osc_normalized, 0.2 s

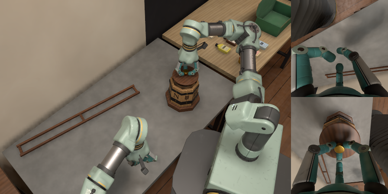R 332 -405 214, 0 0 -100, -42 91 0, 22, tips 0 -18 147, 17 9 146, -17 9 146. L 362 77 188, 0 0 -100, 28 96 0, 10, tips 0 0 146, 17 -9 108, -17 -10 108. Base. Camera 143 429 1131, 26 -54 -80, -92 -40 -3

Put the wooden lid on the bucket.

[0.008, -0.004, -0.033, -0.021, -0.020, 0.000, 0.90, 0.000, 0.000, 0.000, 0.000, 0.000, 0.000, 0.000, 0.000, 0.000, 0.000, 0.000, 0.000, 0.000, 0.000, 0.000, 0.86, 0.000, 0.000, 0.000, 0.000, 0.000, 0.000, 0.000, 0.000, 0.000, 0.000, 0.000, 0.000]
